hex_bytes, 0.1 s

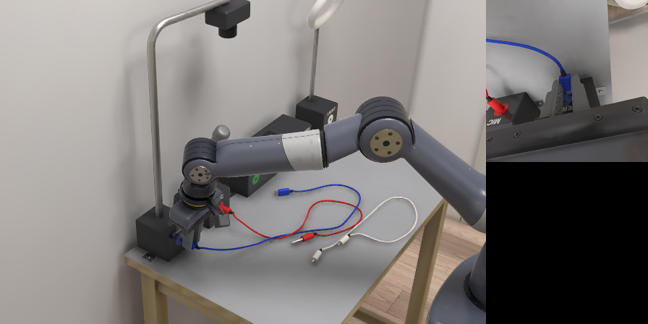R -87 942 1155, -11 98 16, -58 7 -81, 15. Base. Camera 996, 1 54 84, 100 -2 0

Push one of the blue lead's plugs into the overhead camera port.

7D07FF80A7F57F5809FF8800800800
